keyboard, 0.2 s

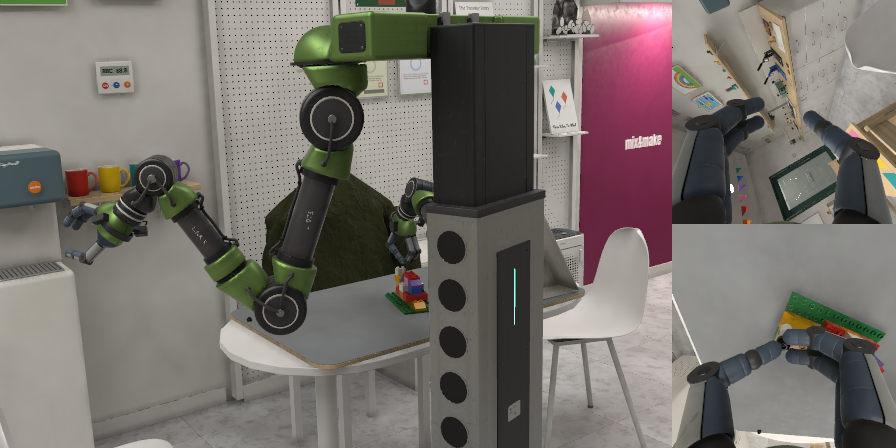R 174 579 2211, -3 100 4, 65 5 -76, 2, tips 0 -11 129, 12 8 131, -12 8 131. L -537 309 1480, -86 29 42, 2 84 -54, 43, tips 0 31 145, 12 -29 146, -12 -29 146. Base. Camera 1422, -1 20 98, 100 4 0

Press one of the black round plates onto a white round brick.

R> f1 x2
